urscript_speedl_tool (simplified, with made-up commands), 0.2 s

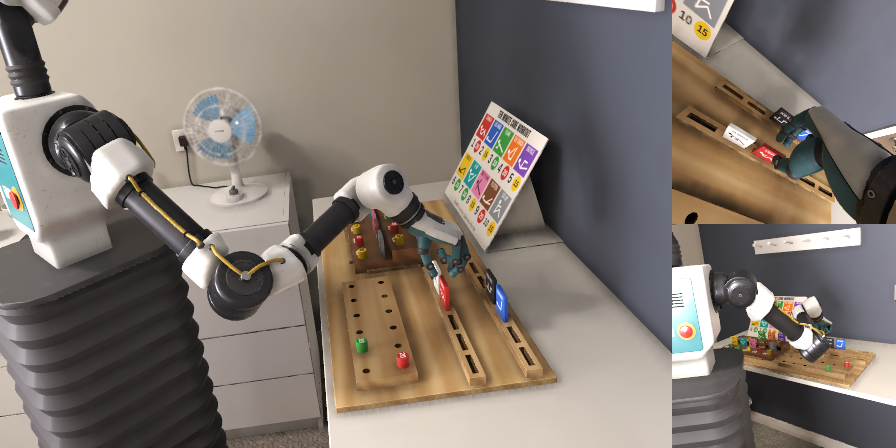R 141 568 1036, 0 100 0, 100 0 6, 20, tips 14 29 125, 23 64 125, 6 64 125, -10 40 66, -22 39 59. Base. Camera 1574, -5 39 92, 99 12 0

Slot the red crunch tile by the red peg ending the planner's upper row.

speedl(in_tool([0.003, 0.005, 0.098, -0.04, 0.01, -0.04]), a=5)
rq_move(219)
set_thumb([0.005, 0.031, 0.000])
set_index([0.000, -0.020, 0.000])
set_middle([0.000, -0.027, 0.000])
set_ring([0.000, 0.000, 0.000])
set_little([0.000, 0.000, 0.000])
set_base([0.000, 0.000, 0.00])
